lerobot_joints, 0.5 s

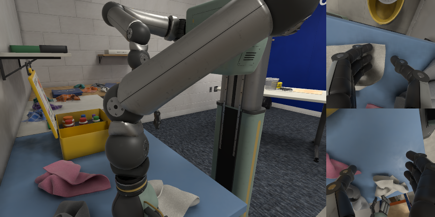R joints 101 12 -112 112 -68 3 28, 420 -17 165, 0 0 -100, -94 33 0, 100, tips 0 -59 145, 23 57 147, 0 59 147, -23 58 147. L joints 87 33 -125 75 -56 10 -35, 562 288 20, -7 -1 -100, 98 18 -7, 36, tips 0 30 145, 23 -24 147, 0 -24 147, -23 -24 147. Torso joints 771. Base. Camera 675 581 412, -49 -83 -28, -86 51 1
{"right_j1.pos": 101.0, "right_j2.pos": 12.4, "right_j3.pos": -111.7, "right_j4.pos": 111.9, "right_j5.pos": -68.0, "right_j6.pos": 2.8, "right_j7.pos": 27.5, "right_grip.pos": 80, "right_thumb_x.pos": 0.0, "right_thumb_y.pos": -59.3, "right_thumb_z.pos": 145.4, "right_index_x.pos": 23.0, "right_index_y.pos": 57.4, "right_index_z.pos": 146.8, "right_middle_x.pos": 0.0, "right_middle_y.pos": 58.6, "right_middle_z.pos": 147.0, "right_ring_x.pos": -23.0, "right_ring_y.pos": 58.0, "right_ring_z.pos": 146.9, "left_j1.pos": 87.2, "left_j2.pos": 33.0, "left_j3.pos": -125.1, "left_j4.pos": 74.8, "left_j5.pos": -56.2, "left_j6.pos": 9.7, "left_j7.pos": -35.4, "left_grip.pos": 29, "left_thumb_x.pos": 0.0, "left_thumb_y.pos": 29.5, "left_thumb_z.pos": 145.2, "left_index_x.pos": 23.0, "left_index_y.pos": -24.3, "left_index_z.pos": 147.0, "left_middle_x.pos": 0.0, "left_middle_y.pos": -24.3, "left_middle_z.pos": 147.0, "left_ring_x.pos": -23.0, "left_ring_y.pos": -24.3, "left_ring_z.pos": 147.0, "t1.pos": 770.6, "forward.pos": 0.0, "left.pos": 0.0, "turn_left.pos": 0.0}

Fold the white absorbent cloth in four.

{"right_j1.pos": 101.0, "right_j2.pos": 12.4, "right_j3.pos": -111.7, "right_j4.pos": 111.8, "right_j5.pos": -68.0, "right_j6.pos": 2.9, "right_j7.pos": 27.5, "right_grip.pos": 80, "right_thumb_x.pos": 0.0, "right_thumb_y.pos": -59.7, "right_thumb_z.pos": 145.3, "right_index_x.pos": 23.0, "right_index_y.pos": 57.8, "right_index_z.pos": 146.8, "right_middle_x.pos": 0.0, "right_middle_y.pos": 58.8, "right_middle_z.pos": 147.0, "right_ring_x.pos": -23.0, "right_ring_y.pos": 58.3, "right_ring_z.pos": 146.8, "left_j1.pos": 87.0, "left_j2.pos": 32.8, "left_j3.pos": -125.3, "left_j4.pos": 74.3, "left_j5.pos": -56.3, "left_j6.pos": 10.2, "left_j7.pos": -35.7, "left_grip.pos": 14, "left_thumb_x.pos": 0.0, "left_thumb_y.pos": 21.6, "left_thumb_z.pos": 145.1, "left_index_x.pos": 23.0, "left_index_y.pos": -13.2, "left_index_z.pos": 147.0, "left_middle_x.pos": 0.0, "left_middle_y.pos": -13.2, "left_middle_z.pos": 147.0, "left_ring_x.pos": -23.0, "left_ring_y.pos": -13.2, "left_ring_z.pos": 147.0, "t1.pos": 770.4, "forward.pos": -0.1, "left.pos": -0.1, "turn_left.pos": 0.0}
